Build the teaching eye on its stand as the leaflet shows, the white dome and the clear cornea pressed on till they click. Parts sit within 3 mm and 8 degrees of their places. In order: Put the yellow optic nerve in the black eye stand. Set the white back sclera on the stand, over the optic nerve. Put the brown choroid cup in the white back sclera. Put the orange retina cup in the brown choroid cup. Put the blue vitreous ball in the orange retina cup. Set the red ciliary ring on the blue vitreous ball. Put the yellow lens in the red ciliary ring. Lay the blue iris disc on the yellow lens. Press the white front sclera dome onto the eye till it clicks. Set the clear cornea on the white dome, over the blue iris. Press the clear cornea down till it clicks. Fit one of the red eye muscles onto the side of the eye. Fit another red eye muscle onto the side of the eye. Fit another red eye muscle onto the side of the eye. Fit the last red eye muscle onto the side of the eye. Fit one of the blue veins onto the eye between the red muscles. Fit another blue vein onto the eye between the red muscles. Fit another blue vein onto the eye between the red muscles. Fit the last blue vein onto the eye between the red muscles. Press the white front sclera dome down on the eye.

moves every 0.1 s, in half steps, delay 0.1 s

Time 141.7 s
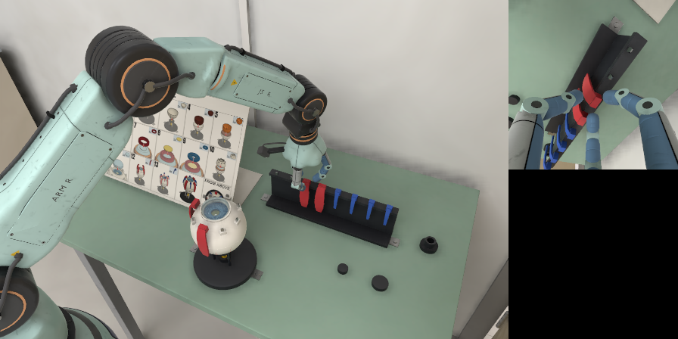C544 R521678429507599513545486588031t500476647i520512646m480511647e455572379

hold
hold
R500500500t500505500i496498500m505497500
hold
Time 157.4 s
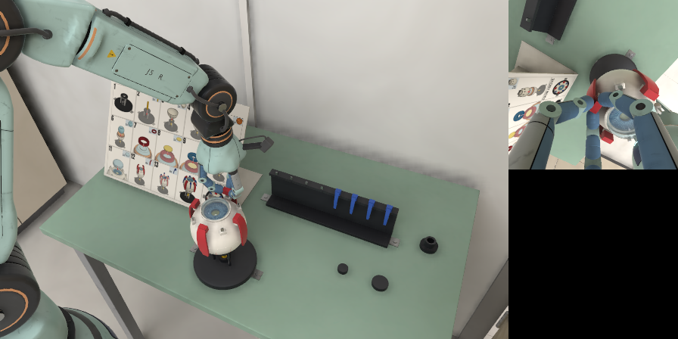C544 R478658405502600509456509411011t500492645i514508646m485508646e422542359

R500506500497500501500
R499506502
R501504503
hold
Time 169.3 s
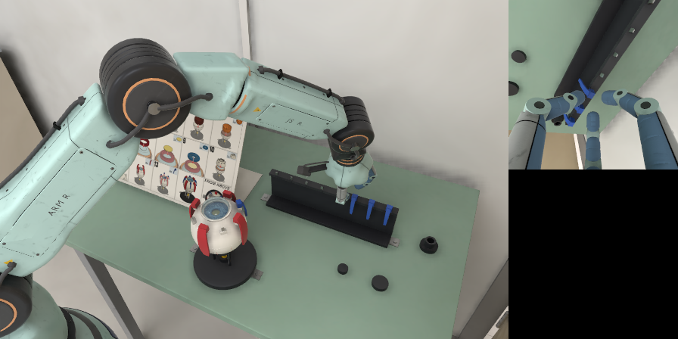C544 R545669414515593533541464584026t500479647i518510646m482510646e462570366

R512518503
hold
R500502500
hold
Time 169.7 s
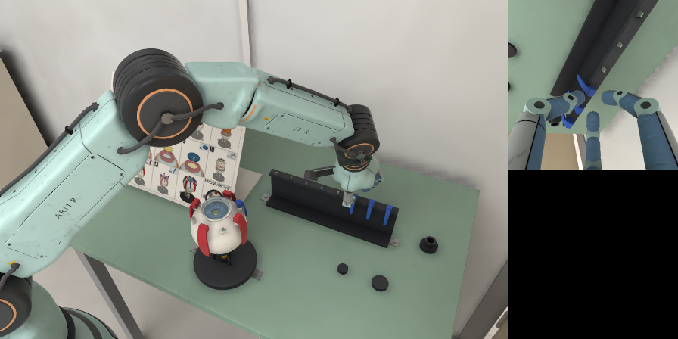C544 R548672415516593534541462583026t500479647i518510646m482510646e466574367

hold
R500512500
R497526501500502500500
R497532501
R500530500
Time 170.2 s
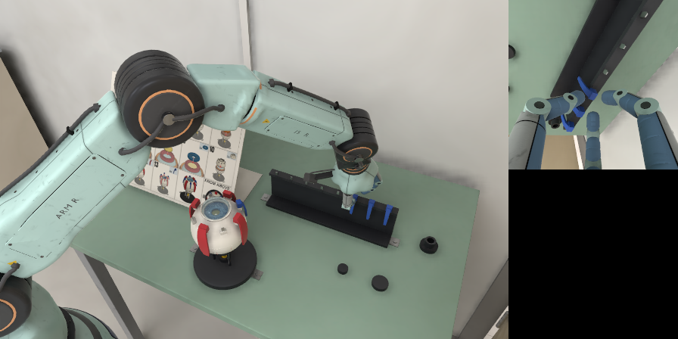C544 R548675415517593534542462583026t500479647i518510646m482510646e466575367

R500524500
R500516500
R500506500
R500502500
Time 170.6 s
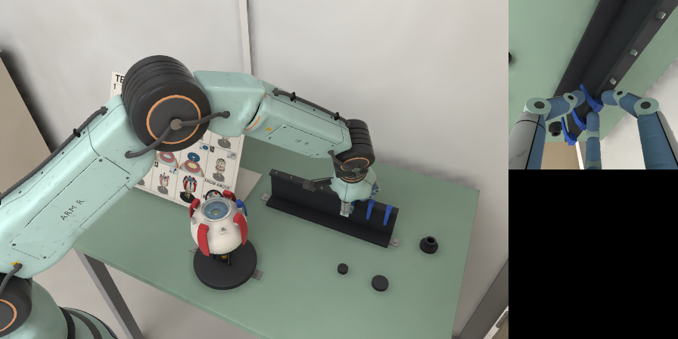C544 R548680415517593534542462582026t500479647i518510646m482510646e467577368

Rt500506499i495498500m504498500
Ri492496500
Rt500505500i496498500m504498500
Rt500504500i496498500m504498500
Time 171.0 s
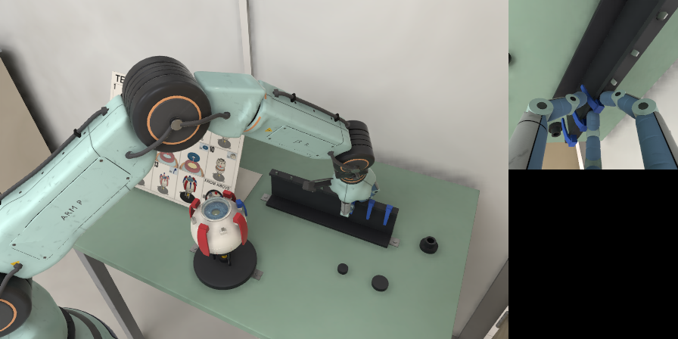C544 R548681415517593534542462582019t500483646i515509646m485509646e468578368

Rt500500501i499499500m501500500
Rt500502499i495497498m505497498
Rt500505497i491495495m509495495
Rt500507496i489494494m511494494
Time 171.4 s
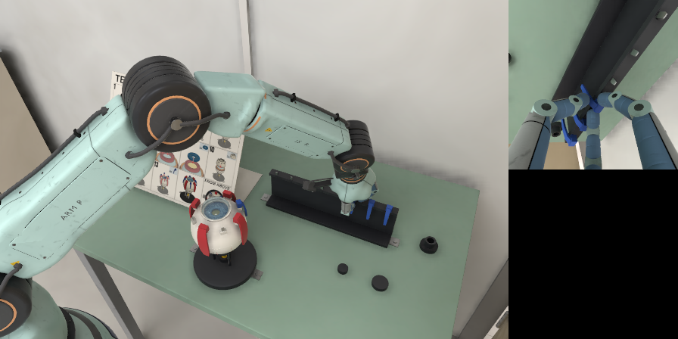C544 R548680415517593534542462582014t500486647i513507647m486508647e468578368

Rt500505497
Rt500502499
hold
hold
R499494502493500503500
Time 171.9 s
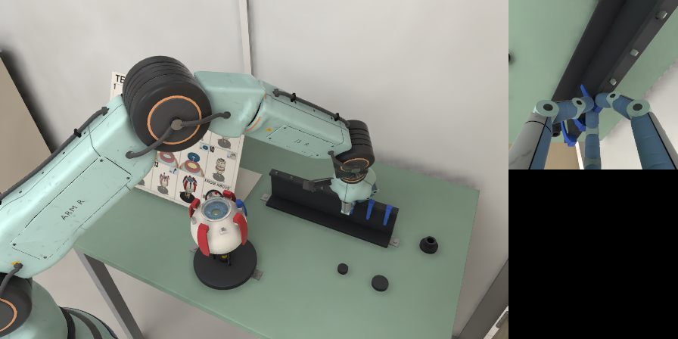C544 R548681415517593534542462582007t500492643i512505646m487506646e468578368

R501486503486500508500
R502472501484500507500
R499462497487502506500
R486458477491508506500
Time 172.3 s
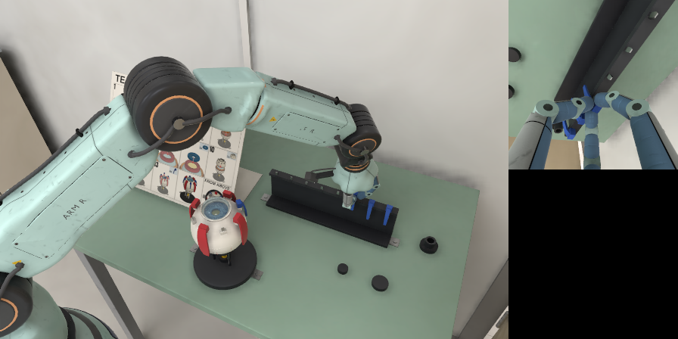C544 R548676415513596525544472585007t500492643i512504645m487504646e467579369

R472460459496516507500m509498495
R449458461497532508500
R427460477498550511500
R408460496496572514500m509498496
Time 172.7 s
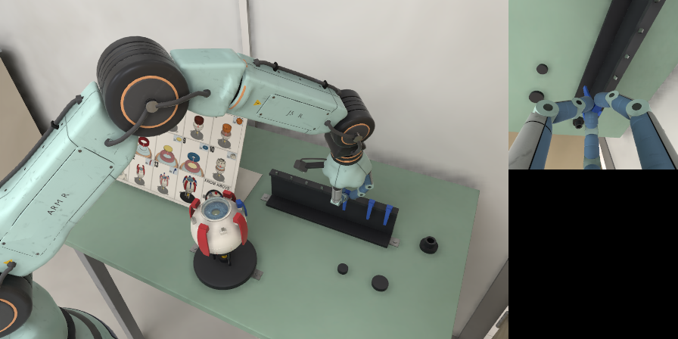C544 R539667408512597520561477576007t500492643i512504645m487504645e462570367

R398462509495588516500
R395464512493594515500i490499495
R399466514493598512500
R403468515492600509500
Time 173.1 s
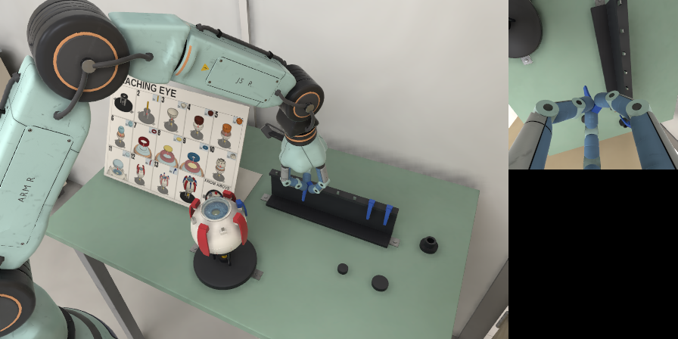C544 R517659409511599508596487523007t500492643i511503645m487504645e446556367

R403468515493600507500
R402468514493598503500
R399470514491600499500t500501499
R394478514490594496500
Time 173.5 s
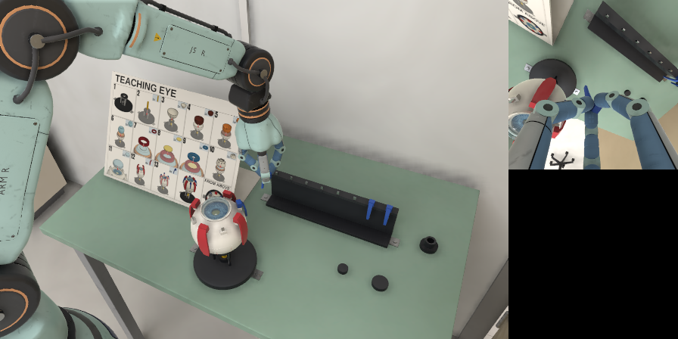C544 R495652411509599495587489451007t500492643i511504645m487504645e432548367

R391486516492590495500
R395496512494576494500
R410508504494556494500
R440520490498534496500
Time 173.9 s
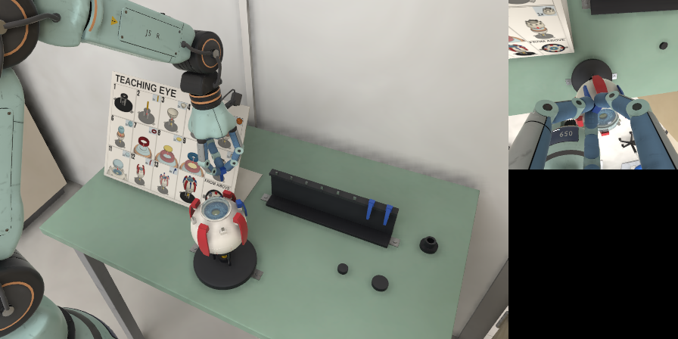C544 R472650413508598484542482411007t500492643i511504645m487504645e421544366

R472528477498516499500
R495528471
R505522473
R506514483
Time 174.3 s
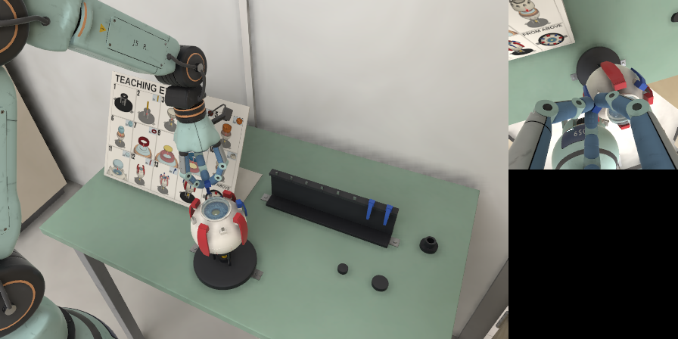C544 R467656408507598482532480407007t500492643i511504645m487504645e419543365

hold
hold
hold
R502502501
R501506498502500501500
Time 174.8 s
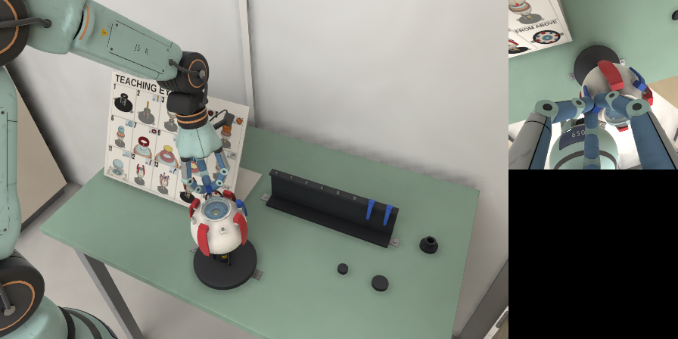C544 R467657407507598482532480407007t500492643i511504645m487504645e419543365

R501510498
R500510500
R500510500
R500510500
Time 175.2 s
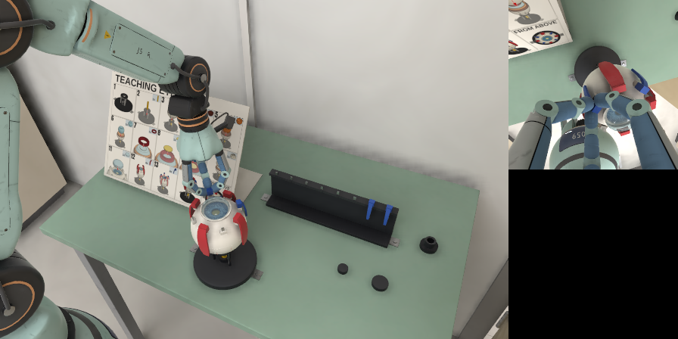C544 R468659407506598482532481407007t500492643i511504645m487504645e420543365

R500508500i490500496
hold
hold
Ri490499496
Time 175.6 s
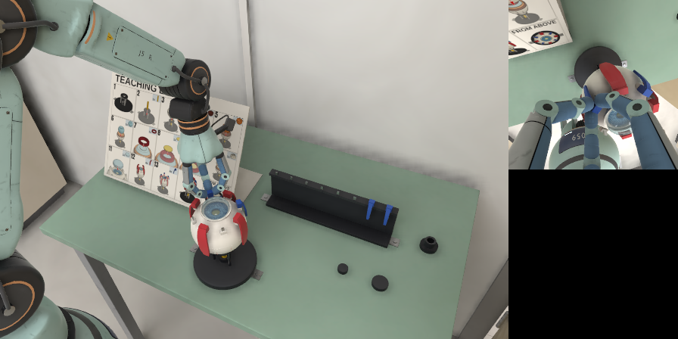C544 R468660407506598482532481407007t500492643i511504645m487504645e421544366

hold
R500500500500502500500
R502500501500504500500i490498495
R502500501500506500500m509499496
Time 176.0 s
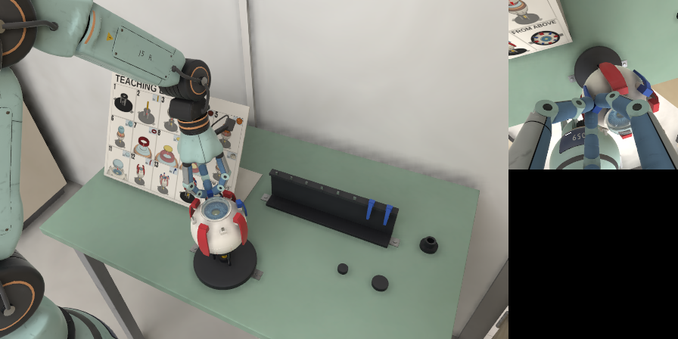C544 R468660407506598482531481407007t500492643i511504645m487504645e420544366

Ri491497495m510498495
hold
hold
R502500501500502500500i491498496
